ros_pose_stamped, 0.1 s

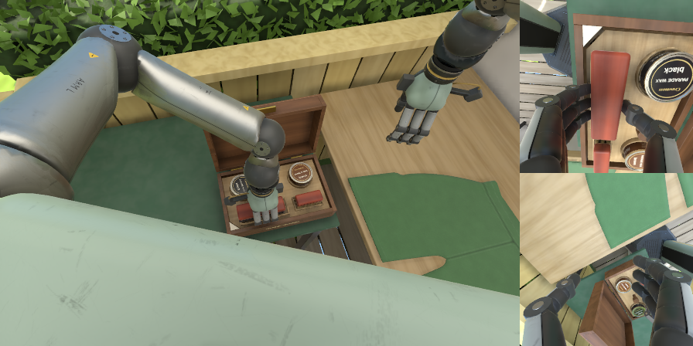R 556 -244 301, -1 0 -100, -100 -1 1, 78, tips 0 -49 145, 23 47 147, 0 47 147, -23 47 147. L 342 54 92, -2 -1 -100, 91 42 -2, 38, tips 0 29 145, 23 -28 146, 0 -28 146, -23 -27 146. Base. Head 12 64. Camera 114 12 797, 43 9 -90, 21 -98 0
right_pose: {position: {x: 0.5557, y: -0.2435, z: 0.3006}, orientation: {x: 0.709, y: -0.705, z: -0.002, w: 0.004}}
right_gripper: {position: 0.0781}
right_thumb: {thumb_x: 0.0000, thumb_y: -0.0487, thumb_z: 0.1447}
right_index: {index_x: 0.0230, index_y: 0.0467, index_z: 0.1469}
right_middle: {middle_x: 0.0000, middle_y: 0.0471, middle_z: 0.1466}
right_ring: {ring_x: -0.0230, ring_y: 0.0467, ring_z: 0.1469}
left_pose: {position: {x: 0.3423, y: 0.0543, z: 0.0921}, orientation: {x: -0.540, y: -0.841, z: 0.009, w: 0.004}}
left_gripper: {position: 0.0383}
left_thumb: {thumb_x: 0.0000, thumb_y: 0.0285, thumb_z: 0.1446}
left_index: {index_x: 0.0230, index_y: -0.0276, index_z: 0.1463}
left_middle: {middle_x: 0.0000, middle_y: -0.0275, middle_z: 0.1463}
left_ring: {ring_x: -0.0230, ring_y: -0.0274, ring_z: 0.1464}
base: {forward: 0.0000, left: 0.0000, turn_left: 0.000}
head: {pan: 0.208, tilt: 1.115}

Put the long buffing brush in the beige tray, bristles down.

right_pose: {position: {x: 0.5559, y: -0.2433, z: 0.3006}, orientation: {x: 0.709, y: -0.705, z: -0.002, w: 0.004}}
right_thumb: {thumb_x: 0.0000, thumb_y: -0.0489, thumb_z: 0.1451}
right_index: {index_x: 0.0230, index_y: 0.0471, index_z: 0.1470}
right_middle: {middle_x: 0.0000, middle_y: 0.0475, middle_z: 0.1465}
right_ring: {ring_x: -0.0230, ring_y: 0.0469, ring_z: 0.1470}
left_pose: {position: {x: 0.3439, y: 0.0510, z: 0.0928}, orientation: {x: -0.540, y: -0.841, z: 0.011, w: 0.003}}
left_gripper: {position: 0.0239}
left_thumb: {thumb_x: 0.0000, thumb_y: 0.0074, thumb_z: 0.1379}
left_index: {index_x: 0.0230, index_y: -0.0156, index_z: 0.1434}
left_middle: {middle_x: 0.0000, middle_y: -0.0156, middle_z: 0.1433}
left_ring: {ring_x: -0.0230, ring_y: -0.0154, ring_z: 0.1433}
head: {pan: 0.210, tilt: 1.115}
